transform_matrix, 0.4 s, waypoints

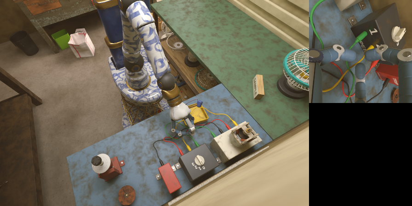R 544 51 78, 76 4 -65, 37 -85 38, 17, tips 0 -17 133, 14 8 133, -15 8 133. Base. Camera 713 -155 775, -47 18 -86, 45 89 -7
matrix: 0.538 0.371 0.757 0.544 0.529 -0.848 0.040 0.051 0.656 0.379 -0.652 0.078; gripper: 0.017; thumb: 0.000 -0.017 0.133; index: 0.014 0.008 0.133; middle: -0.015 0.008 0.133
base: 0.000 0.000 0.000

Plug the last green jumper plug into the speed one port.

matrix: 0.553 0.381 0.741 0.532 0.531 -0.846 0.038 0.046 0.641 0.372 -0.671 0.089; gripper: 0.036; thumb: 0.000 -0.028 0.133; index: 0.024 0.014 0.133; middle: -0.024 0.014 0.133
